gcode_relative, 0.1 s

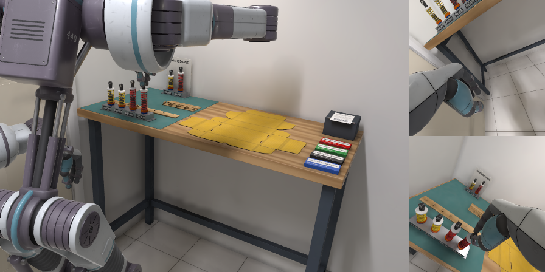R 574 0 1006, 1 0 -100, 97 -26 1, 0, tips 22 43 153, 24 71 155, 9 55 80. L 274 169 688, 0 0 -100, -100 0 0, 20, tips 22 -38 153, 30 -78 154, 6 -78 154. Base. Camera -753 -479 1333, 92 16 -36, 19 -98 6

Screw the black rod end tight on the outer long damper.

T1 G91 G1 X0.0 Y0.0 Z0.0 A0.0 B0.0 C0.0 S8.9
T1 M100 (thumb) -0.4 -3.7 0.0
T1 M100 (index) -0.7 3.9 -0.5
T1 M100 (middle) 0.0 -1.5 2.4
T2 G91 G1 X0.0 Y0.0 Z0.0 A0.0 B0.0 C0.0 S20.2
